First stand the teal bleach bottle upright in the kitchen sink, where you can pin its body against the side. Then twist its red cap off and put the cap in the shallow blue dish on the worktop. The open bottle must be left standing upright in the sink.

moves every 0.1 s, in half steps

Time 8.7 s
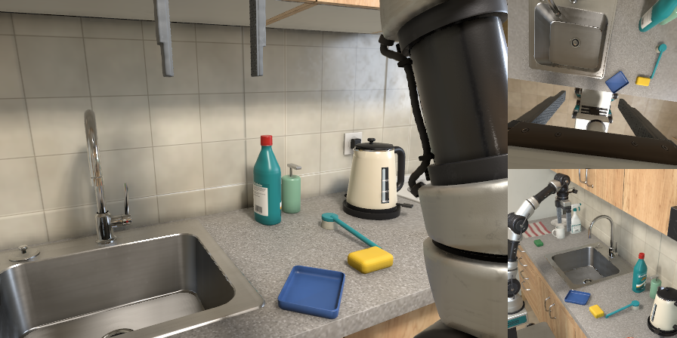C512 R487497385500600500591500541128e534470324

hold
R503506515504502501500
R508512537510504502494
R514524569517508504500
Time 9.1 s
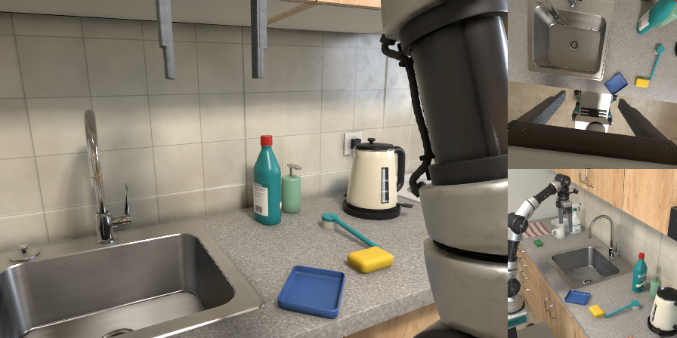C512 R488498388499600503592499540122e534469324

R521534600525510506490
R524542623532514506500
R527546636535516507495
R529546643539516507500
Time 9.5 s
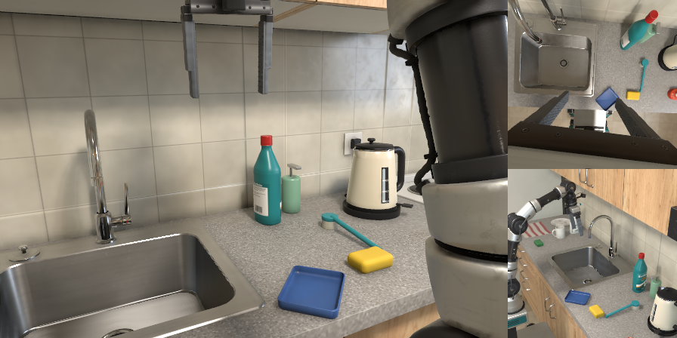C512 R492505408497598520595496532113e536469324

R531546645539516507496
R531544645541516508500
R531544645539516509495
R531544643541516510500
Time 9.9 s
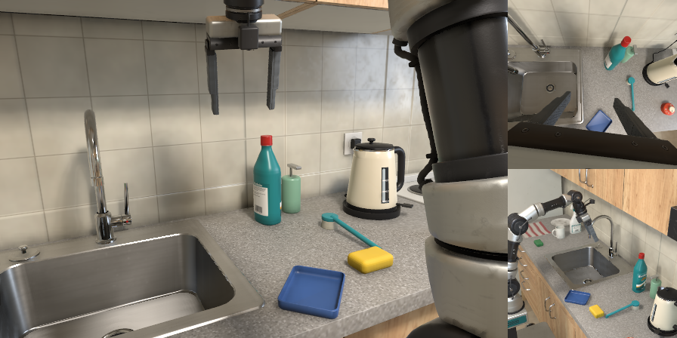C512 R497513432495591541597495523104e537469326

R533544644539516509496
R531544643539516507500
R529544643539516507496
R531544643541516508500
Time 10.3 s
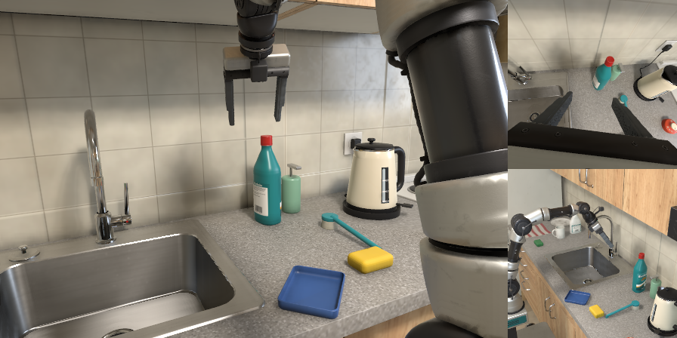C512 R502520456497580560599495512096e536471331

R531542643541516508496
R530542639539516507500
R529538635537514507500
R524534613533512508500
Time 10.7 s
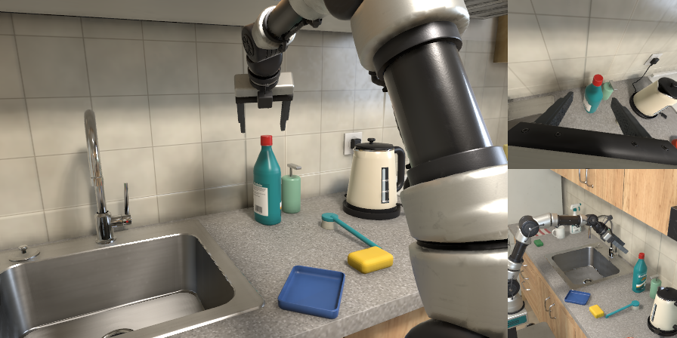C512 R508527479500566576600498502092e533475340

R520526587525510506500
R511516556517506504500
R505508530510504502497
R503502513506502501497
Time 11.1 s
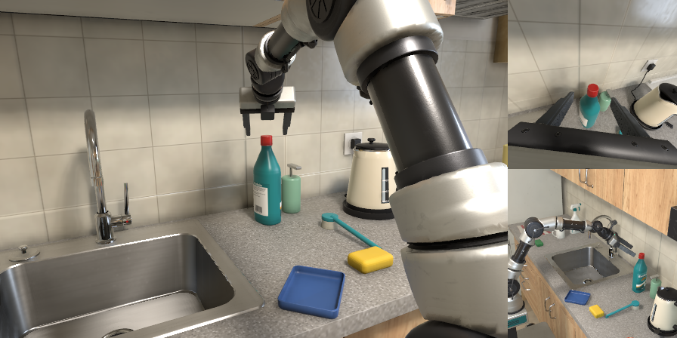C512 R510530488501558581600500498089e530478345

R499500504
hold
hold
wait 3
R502512519500500500493
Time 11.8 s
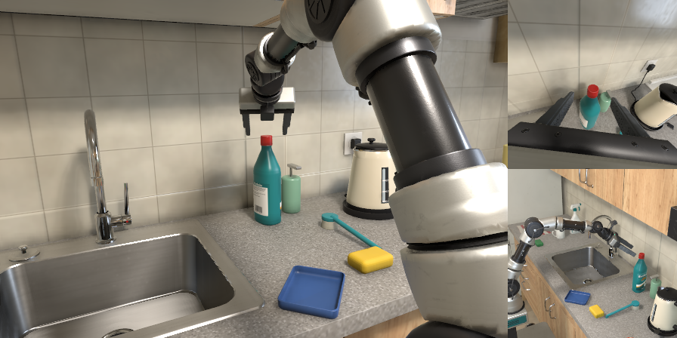C512 R510530489501557582600500498089e530478346

R503524540500500500480
R503540564
R502544577500500500493
R501542572
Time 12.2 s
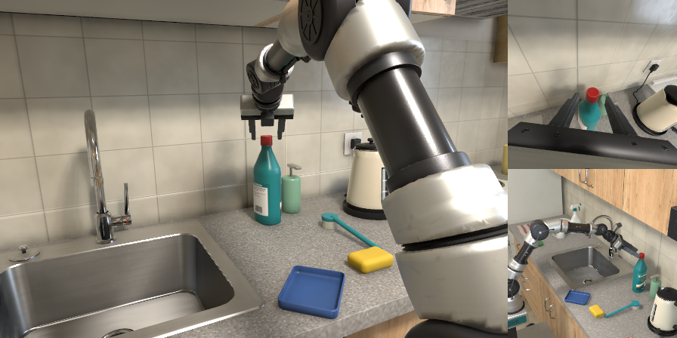C512 R510535497501558582600500498062e528484354

R504536561
R501522537
hold
hold
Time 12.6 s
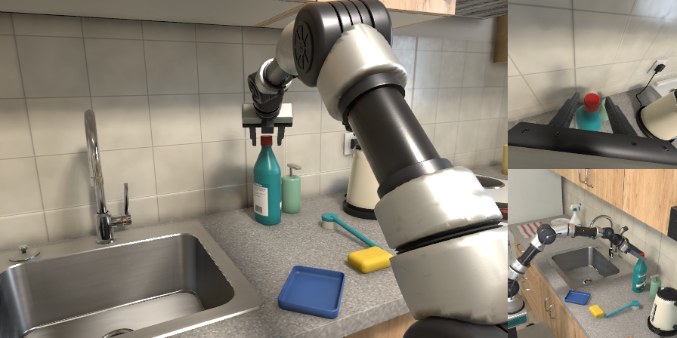C512 R511540505501558582600500498062e528489361

R500498500502500500460
R500500500500500500460
R500500500500500500460
R500500500500500500460
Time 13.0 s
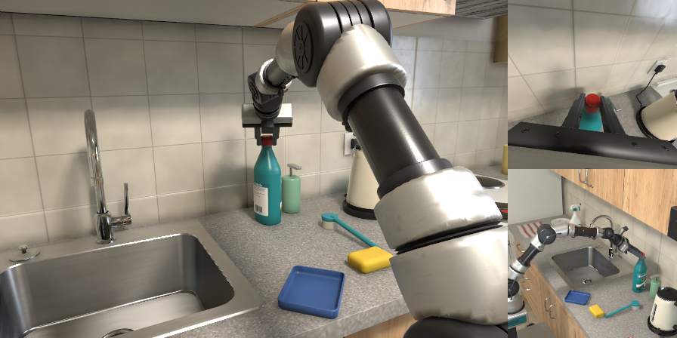C512 R510540505501557582600500498035e528489361

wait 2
R500496500
R500478500
R500458500
R500440500
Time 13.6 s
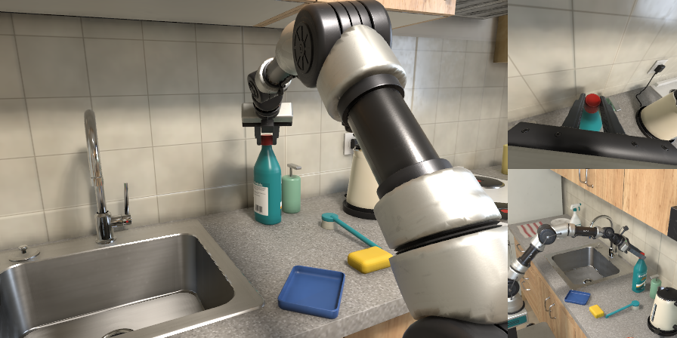C512 R510539505501558581600500498034e528490362

R500434498
R500452498
hold
hold
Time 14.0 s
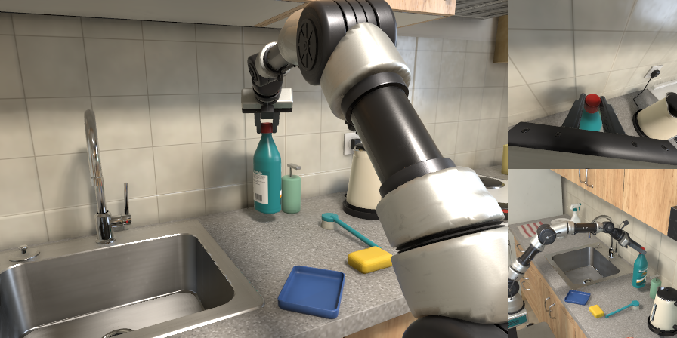C512 R511530505501558582600500498034e529489361

hold
hold
hold
hold
R487494478
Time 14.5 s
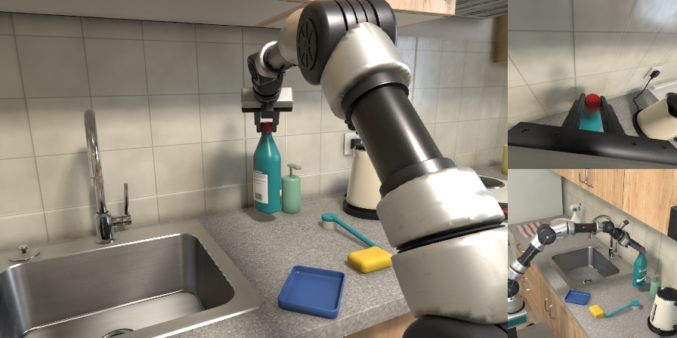C512 R510530505501558582600500498034e529489361

R471494458502502500500
R450494426500506500500
R435496404500508500500
R426498389498510500500
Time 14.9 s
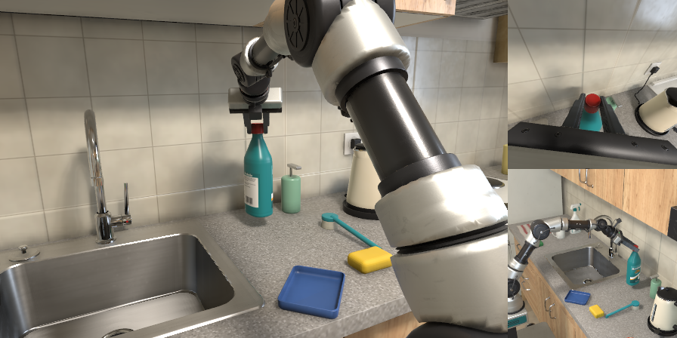C512 R502530494504557582600500495034e525484353

R420496382500510500500
R418498379500510500500
R419498377500510500500
R419498377500510498500
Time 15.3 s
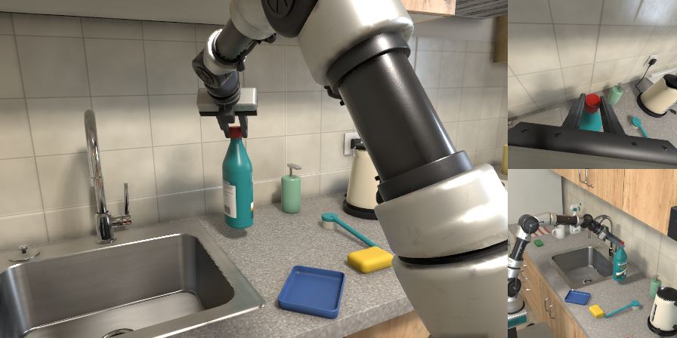C512 R488530474508557582600501490034e518478337

R419496377498512500500
R418498379498512500500
R418498379500512500500
R418498379500510498500
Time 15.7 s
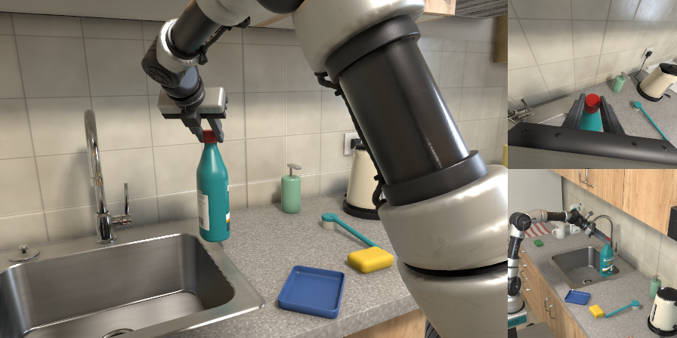C512 R474530454513557581599501484034e515475326

R420504380500510498500
R426528387500510500500
R440558401500510500500
R463596433
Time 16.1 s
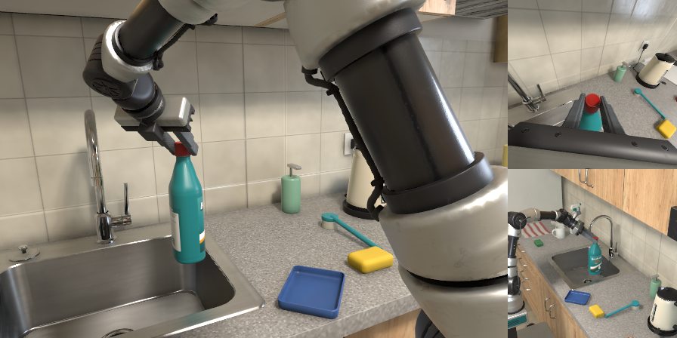C512 R462536436517557580598501478034e512475319

R488620466
R506638491
R516642504
R516642504
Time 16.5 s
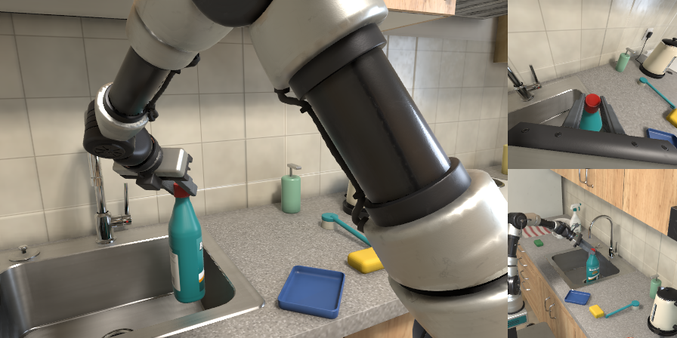C512 R463559434518557580597500478034e504478318

R517638506e444538517
R514620503
R512598503
R508568500
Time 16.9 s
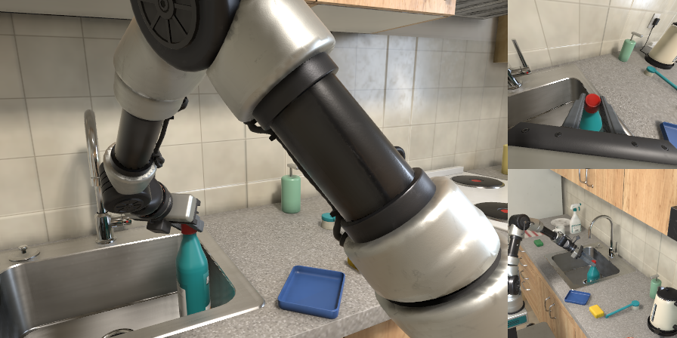C512 R465579435518557580597500478034e495485321

R504544499
R502522499
hold
hold
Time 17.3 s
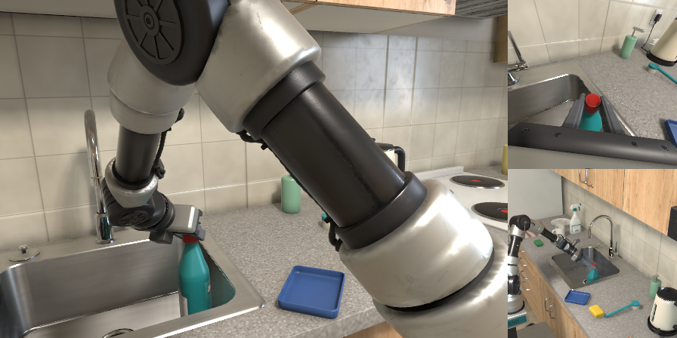C512 R465582435518557580597500478034e492487321

hold
R500498500
hold
hold
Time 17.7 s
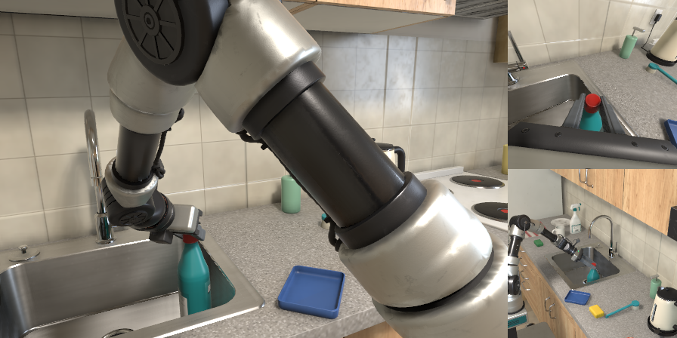C512 R465582435518557580597500478034e492487321

hold
hold
hold
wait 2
R500498498500500500536
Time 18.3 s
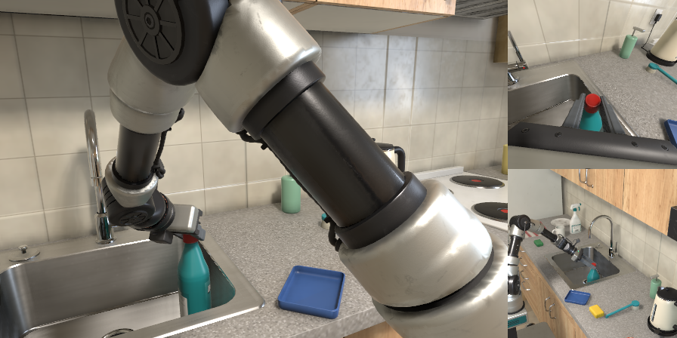C512 R465582435518557580597500478034e492487321

R500500500
hold
hold
hold
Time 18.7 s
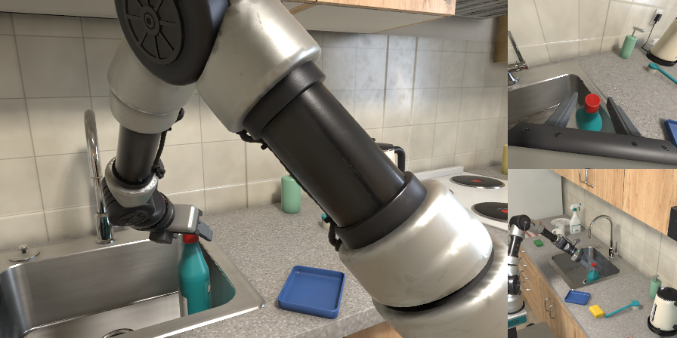C512 R465582435518557580597500478070e492487321

R500504498488504505500
R500508498472512512500
R503508497456518522500
R501504494442524529500
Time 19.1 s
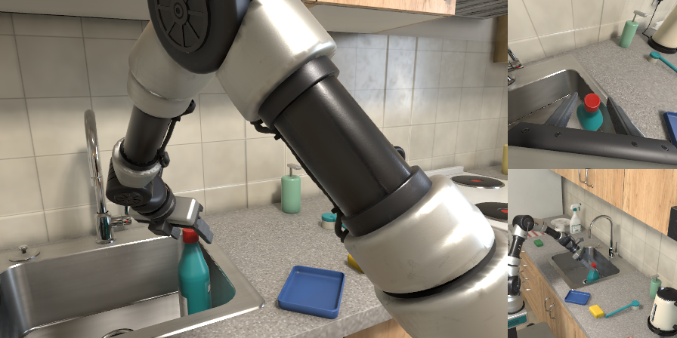C512 R466584434519570569595503470070e496485327

R500500492434528535500
R496496491428532540500
R495498488430548543500
R495498488433572546500
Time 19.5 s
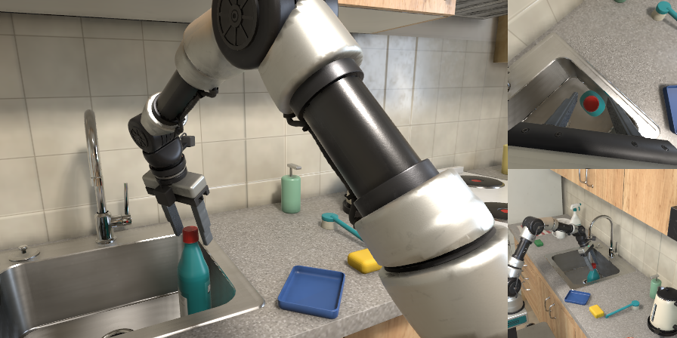C512 R466583433511594533585508448070e507485342

R494500490445596542500
R496500493457614535500
R497502495469624525500
R497504497479628518500
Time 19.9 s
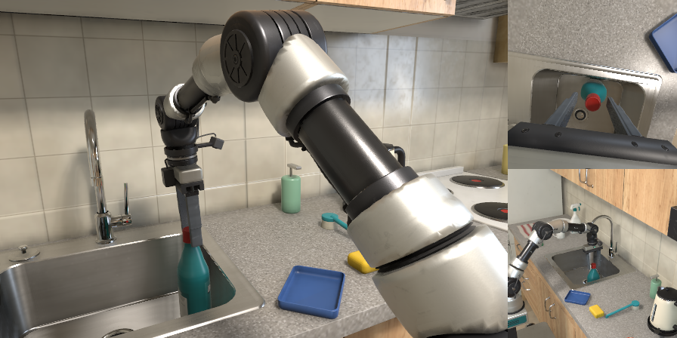C512 R465583432503600504534503406070e507493354

R498506500489630512500
R498504500496630507500
R500502500500628502500
R502502500500624500500
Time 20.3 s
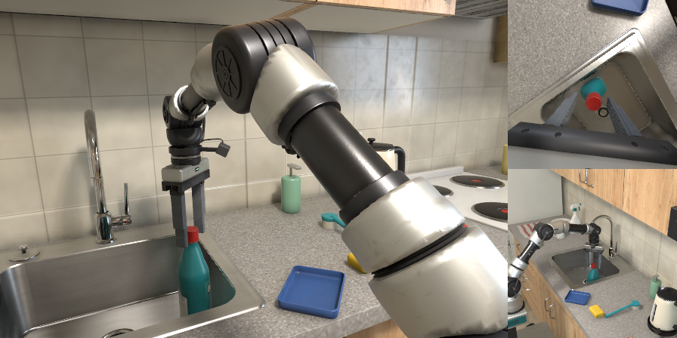C512 R465584432500600500460500408070e504496355

R502502500500608500500
R500500500500584500500
R500500500500554500500
R500500500500530500500
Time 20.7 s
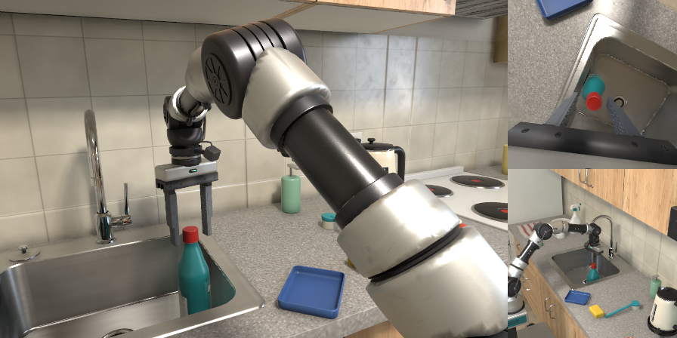C512 R465584432500600500423500436070e502497354

hold
hold
hold
R500500500500500500482
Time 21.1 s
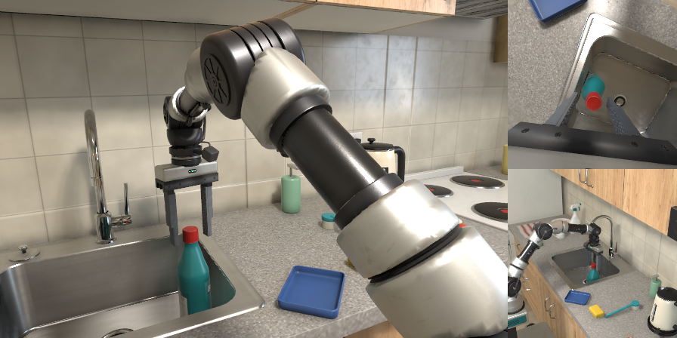C512 R465584432500600500421500439070e501497354

R501498496
R499496494500500500460
R499496494500500500460
R501496496500500500465
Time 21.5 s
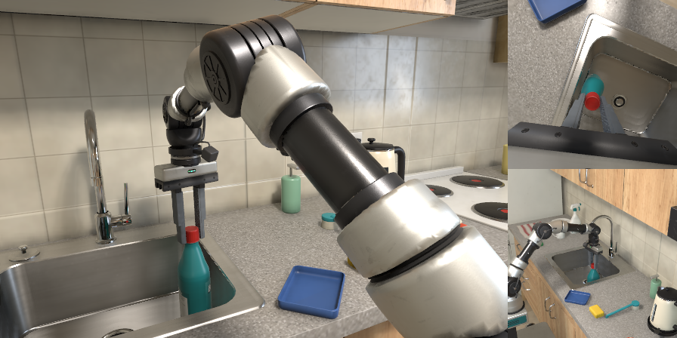C512 R465584431500600500421500439034e501496353

hold
R502496499
R509496504
R520498509500500498500
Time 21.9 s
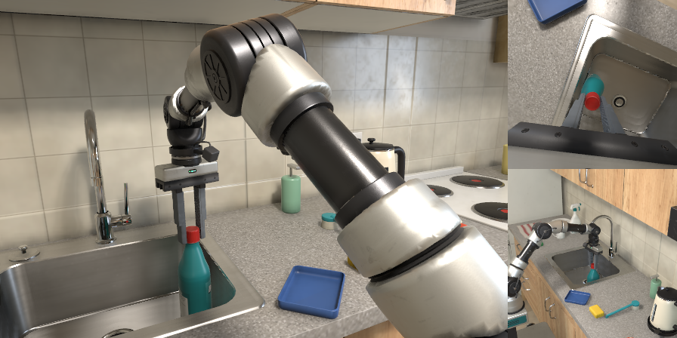C512 R465584431500600500421500439034e502496353

R532500514501500496500
R537506517503500495500
R539514518504500493500
R545524519505498489500
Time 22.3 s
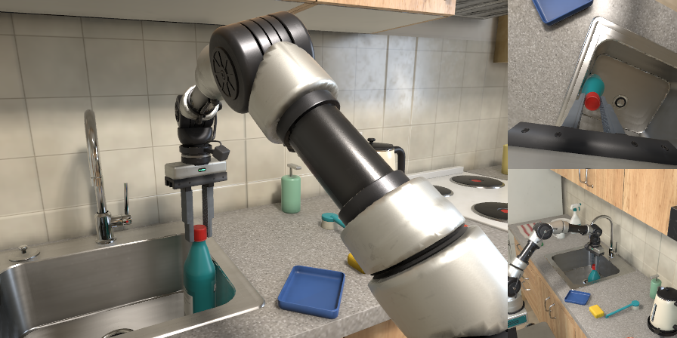C512 R469584433497600499421497439035e504495354

R539526518505486487500
R530526511506468485500
R530526513508448485500
R530526513508432485500
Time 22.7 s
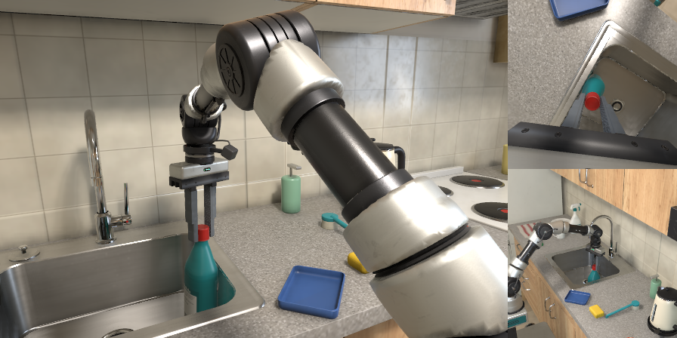C512 R470584433496600498434496425035e506495355

R528526513508418485500
R528526513508404485500
R518522509508392485500
R507518504507384487500
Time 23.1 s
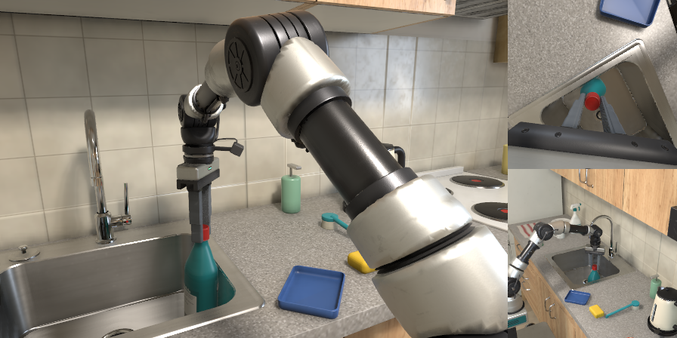C512 R470583433498600499483499401035e508494356

R494514499506376491500
R485510494503368495500
R476508490500362498500
R476506488498356500500
